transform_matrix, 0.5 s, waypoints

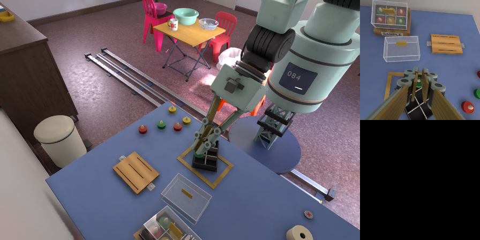R 737 -77 98, 57 -7 -82, -11 -99 1, 9. Camera 1066 104 588, -54 -44 -72, -68 73 6
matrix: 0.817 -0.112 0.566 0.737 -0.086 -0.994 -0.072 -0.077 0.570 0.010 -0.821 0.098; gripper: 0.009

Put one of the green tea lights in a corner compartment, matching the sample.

matrix: 0.819 -0.104 0.564 0.733 -0.084 -0.995 -0.062 -0.069 0.568 0.003 -0.823 0.091
